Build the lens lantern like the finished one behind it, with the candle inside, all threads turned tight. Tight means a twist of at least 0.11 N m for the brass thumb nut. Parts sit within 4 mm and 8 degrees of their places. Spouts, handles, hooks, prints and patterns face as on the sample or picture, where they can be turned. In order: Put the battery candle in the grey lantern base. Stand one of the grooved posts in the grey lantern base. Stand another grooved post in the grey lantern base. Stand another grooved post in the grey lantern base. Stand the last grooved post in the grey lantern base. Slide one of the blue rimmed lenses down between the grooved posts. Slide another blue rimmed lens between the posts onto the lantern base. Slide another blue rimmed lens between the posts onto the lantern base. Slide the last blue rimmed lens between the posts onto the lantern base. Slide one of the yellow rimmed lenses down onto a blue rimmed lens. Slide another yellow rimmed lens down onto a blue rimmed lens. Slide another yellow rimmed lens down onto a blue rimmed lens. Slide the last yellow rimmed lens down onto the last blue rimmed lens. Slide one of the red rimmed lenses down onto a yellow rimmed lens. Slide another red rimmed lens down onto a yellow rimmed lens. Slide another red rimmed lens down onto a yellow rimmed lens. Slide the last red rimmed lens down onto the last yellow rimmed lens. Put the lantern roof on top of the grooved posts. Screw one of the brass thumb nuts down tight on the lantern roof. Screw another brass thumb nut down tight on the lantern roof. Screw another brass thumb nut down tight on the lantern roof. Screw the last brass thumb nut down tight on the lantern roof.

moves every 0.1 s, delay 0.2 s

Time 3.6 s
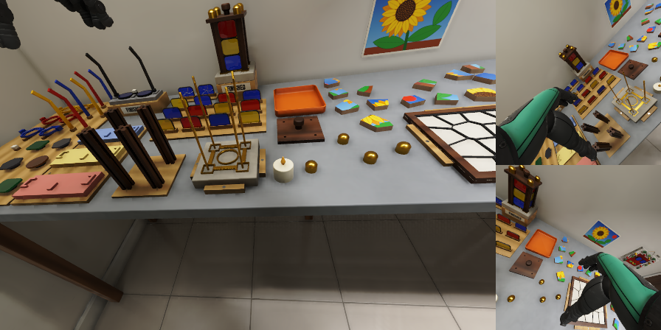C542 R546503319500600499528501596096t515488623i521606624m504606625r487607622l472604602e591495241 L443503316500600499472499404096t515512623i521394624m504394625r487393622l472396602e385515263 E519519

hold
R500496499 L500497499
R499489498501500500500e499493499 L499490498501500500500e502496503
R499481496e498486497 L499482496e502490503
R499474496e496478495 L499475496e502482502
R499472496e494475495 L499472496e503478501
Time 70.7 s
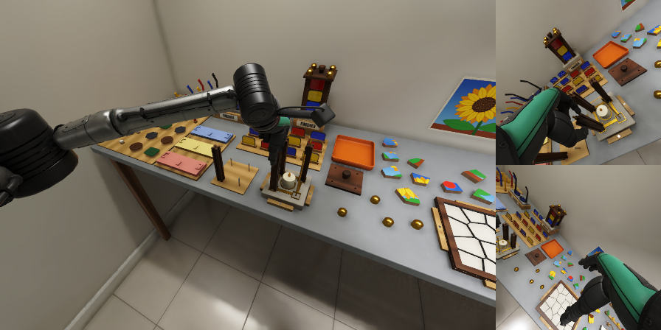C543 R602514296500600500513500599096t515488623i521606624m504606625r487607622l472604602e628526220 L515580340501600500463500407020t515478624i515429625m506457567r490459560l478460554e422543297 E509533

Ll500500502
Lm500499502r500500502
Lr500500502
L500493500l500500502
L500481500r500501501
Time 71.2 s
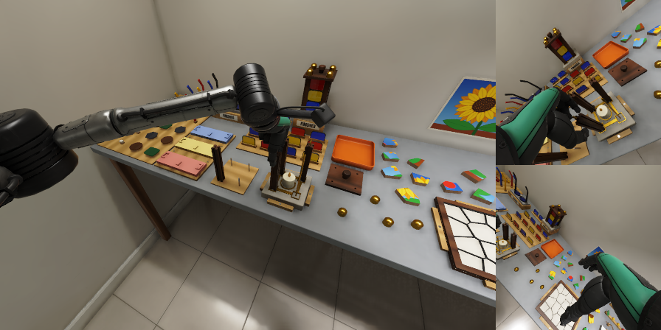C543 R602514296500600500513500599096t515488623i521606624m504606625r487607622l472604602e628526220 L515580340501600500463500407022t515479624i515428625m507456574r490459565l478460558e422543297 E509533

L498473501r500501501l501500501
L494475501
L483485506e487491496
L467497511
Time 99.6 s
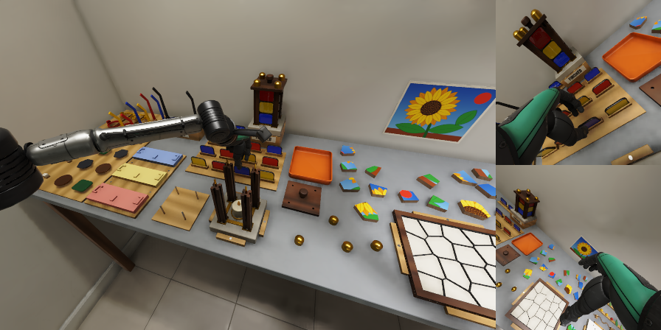C543 R602514296500600500513500599096t515488623i521606624m504606625r487607622l472604602e628526220 L491601359500600500473500404027t515474624i524432625m506432626r490460566l479461560e411546292 E509533

hold
hold
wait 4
L499506499501499500500t500495500i500505500m500506500
L499512498
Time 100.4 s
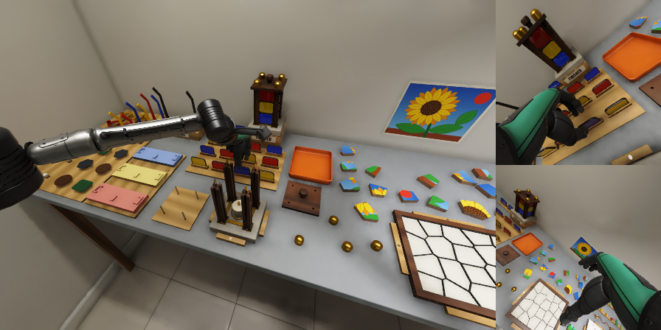C543 R602514296500600500513500599096t515488623i521606624m504606625r487607622l472604602e628526220 L492601358500600499473499404027t515474624i524432625m506432626r490460566l479461560e411546292 E509533

L499516498t500495500i500505500m500506500
L499514499t500495500i500505500m500506500
L500509500t500496500i500505500m500506500
L500503500t499495500i500505500m500506500
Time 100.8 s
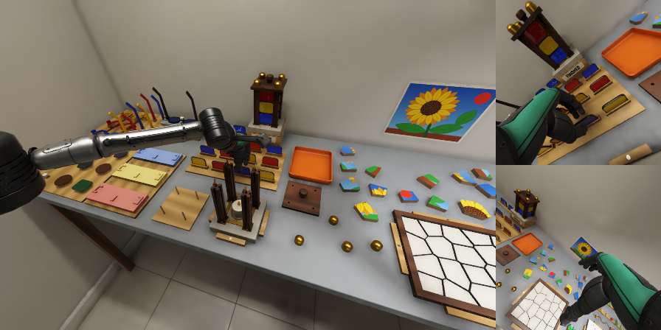C543 R602514296500600500513500599096t515488623i521606624m504606625r487607622l472604602e628526220 L491607358500600500474500403012t516467625i524439626m506441626r490460566l479461560e411548291 E509533

Lt499495500i500505500m500506500
Lt500495500i500505500m500506500
Lt500495500i500506500
L500498500t500497499i500501499m500502498
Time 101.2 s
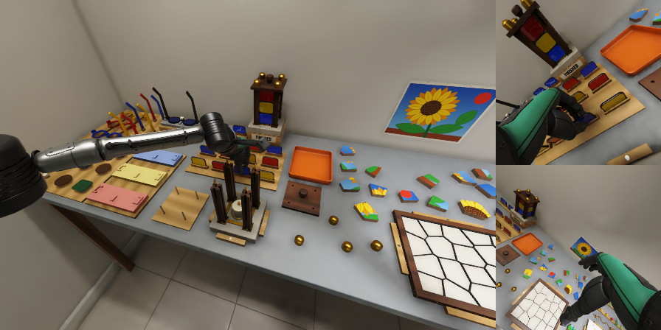C543 R602514296500600500513500599096t515488623i521606624m504606625r487607622l472604602e628526220 L491607358500600500474500403002t515463625i524446626m506447627r490460566l479461560e411549291 E509533

L500489500t501492497i499502498m500504497r500500498l500500498
L500477500t501488495i499503497m499506496r500500497l500500497
L500463496t501488496r500500497
L500454490i499505498r500500497l501500497e494481499
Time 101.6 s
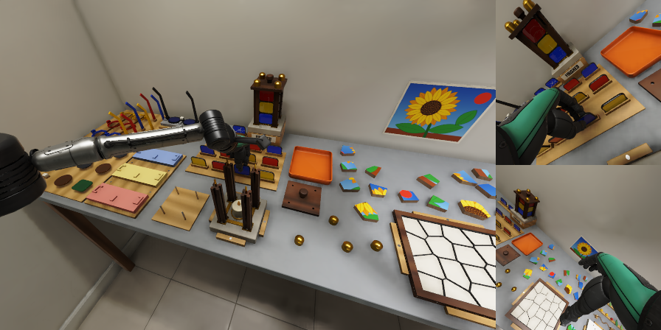C543 R602514296500600500513500599096t515488623i521606624m504606625r487607622l472604602e628526220 L491603358500600500474500404000t515461624i524446625m506447626r490460565l479461558e411547291 E509533

L502451477r500500497e491478497
L503452466r500500497l501499498
L503454459499500500500r500500497l500500498
L503454458
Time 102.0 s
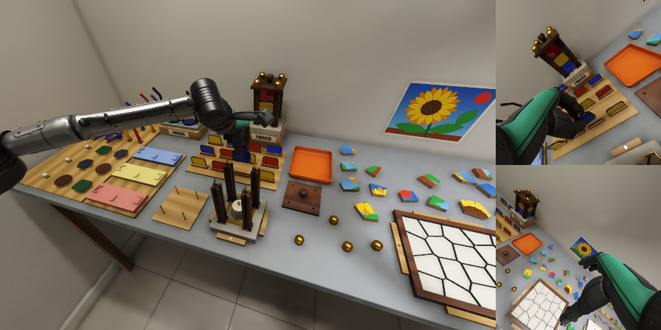C543 R602514296500600500513500599096t515488623i521606624m504606625r487607622l472604602e628526220 L492582348500600501474501404000t515461624i524446625m506447625r490460561l479461555e407539290 E509533

L503456459i499505499r500499497l500500498
L503460463e497481497
L502472471
L501485480r499499499l500499499
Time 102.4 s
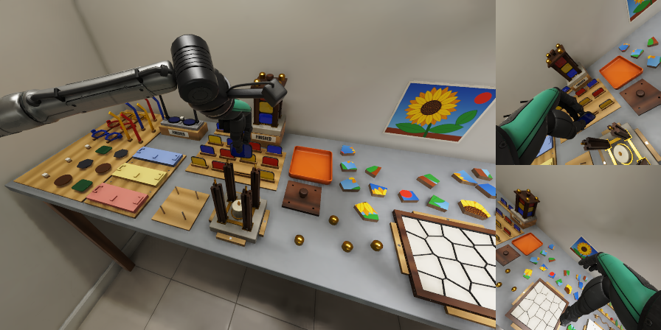C543 R602514296500600500513500599096t515488623i521606624m504606625r487607622l472604602e628526220 L493565332500600501474501404000t515461624i524446625m506447625r490459558l479461553e404533288 E509533

L501503489
L500513496
L500513499r500499499l500499499
L500506500
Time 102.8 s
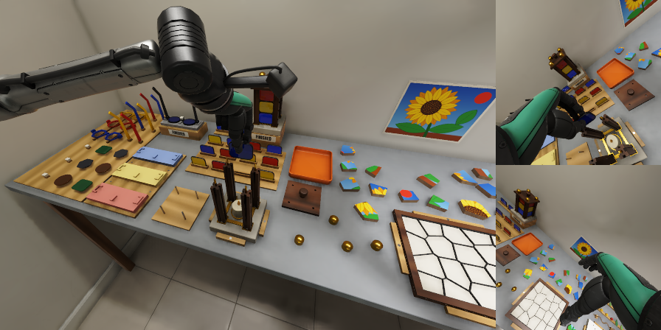C543 R602514296500600500513500599096t515488623i521606624m504606625r487607622l472604602e628526220 L494566328500600500474500404000t515461624i524446625m506447625r490458557l478460552e404532287 E509533

hold
hold
hold
L499504499500503500500
L499508499500506500500
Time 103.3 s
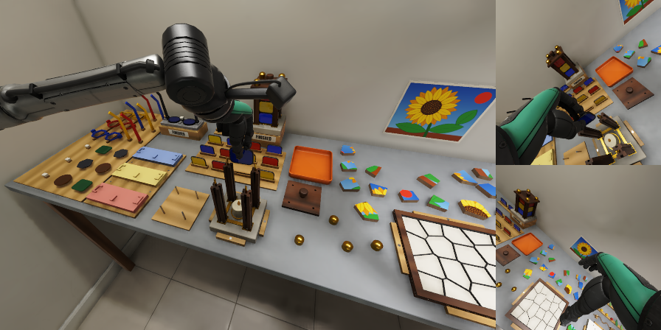C543 R602514296500600500513500599096t515488623i521606624m504606625r487607622l472604602e628526220 L494567328500600500474500404000t515461624i524446625m506447625r490458556l478459551e404532287 E509533

L499510499
L499510500
L500510500
L500510499
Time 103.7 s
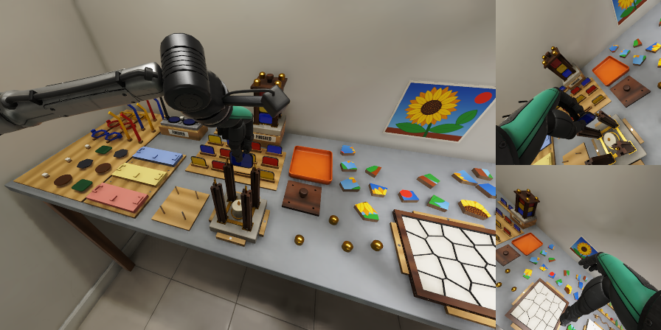C543 R602514296500600500513500599096t515488623i521606624m504606625r487607622l472604602e628526220 L493571328500600500468500405000t515461624i524446625m506447625r490458556l478459551e402534286 E509533

L500506499
hold
L500500500
hold
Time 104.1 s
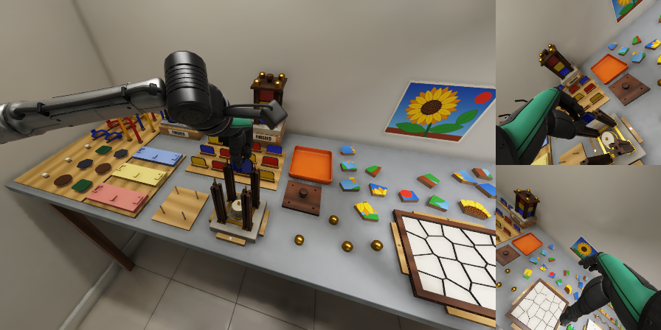C543 R602514296500600500513500599096t515488623i521606624m504606625r487607622l472604602e628526220 L493574328500600500469500405000t515461624i524446625m506447625r490458556l478459551e402535286 E509533

hold
L500509500497500501500t500491497m500505498r500499499l500499500
L500518501493500502500t499492497i499503498
L500524504481500506500t499493497m500504498r500499500
L501524506471500509500t500493498i499502499l501500500e528501517
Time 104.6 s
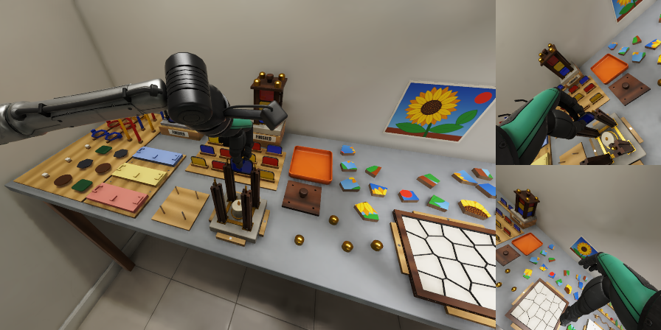C543 R602514296500600500513500599096t515488623i521606624m504606625r487607622l472604602e628526220 L493577328498600495469495405000t515462624i524446625m506447626r490457556l478458551e403537287 E509533

L503526506469500509500t500493498r500500501l501501501e531502518
L503528505476500507500m500503499
L501534502486500504500i500501500r500501501
L499535500r500501501
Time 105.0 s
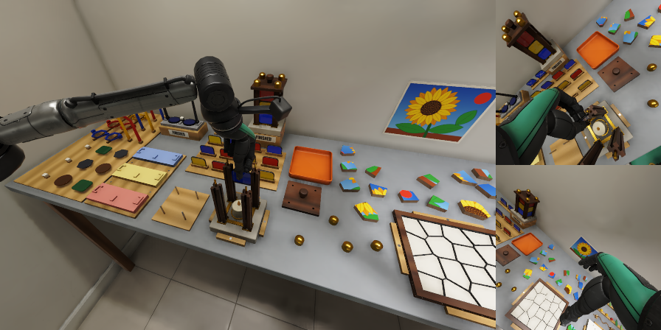C543 R602514296500600500513500599096t515488623i521606624m504606625r487607622l472604602e628526220 L494587328488590458471457415002t514464625i523447625m506447625r490457557l478459552e413538293 E509533

L499533499t501491497l500500501
L500526499m500503499
L500514500r500500501
hold
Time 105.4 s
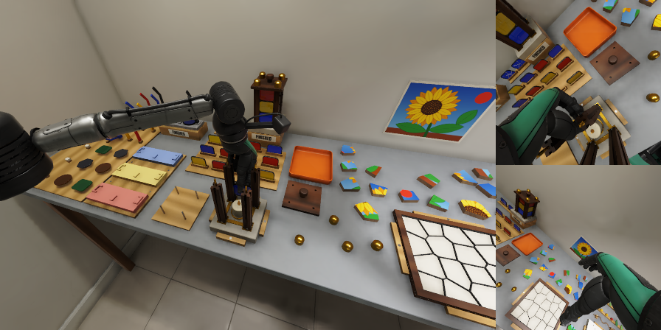C543 R602514296500600500513500599096t515488623i521606624m504606625r487607622l472604602e628526220 L494600328487588454471453417003t514464625i524446625m506447626r490458558l478459553e415544294 E509533

L500501499
hold
hold
hold
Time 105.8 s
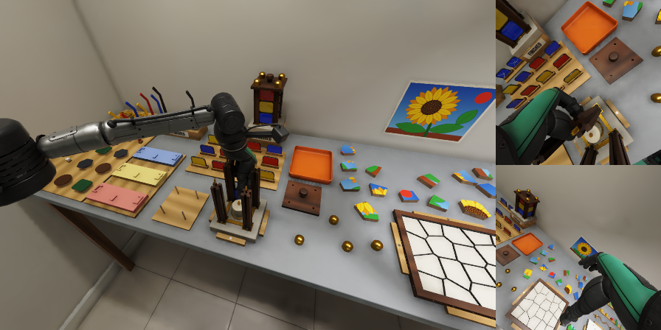C543 R602514296500600500513500599096t515488623i521606624m504606625r487607622l472604602e628526220 L494601329488588455471453417003t514464625i524446625m507447626r490458558l478459553e415545294 E509533

Lt501496499i500501500m500502499
Lt500499500i500501500m500501500
Lt500501500i500499500m500499500
Lt500501500i500498500m500498500
Lt500502500i500497500m500497500
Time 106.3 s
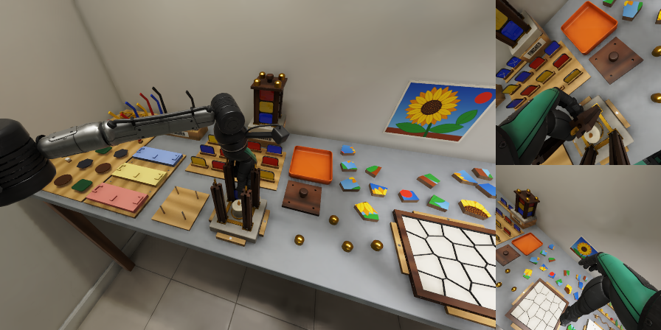C543 R602514296500600500513500599096t515488623i521606624m504606625r487607622l472604602e628526220 L494601328488588454471453417005t514466625i524446625m507446626r490458558l478459553e415545294 E509533

L500499500t500503500i500496500m500496500
Lt501504500i500494500m500493500r500500502l500501502
Lt501501500l501502503
Ll500501502
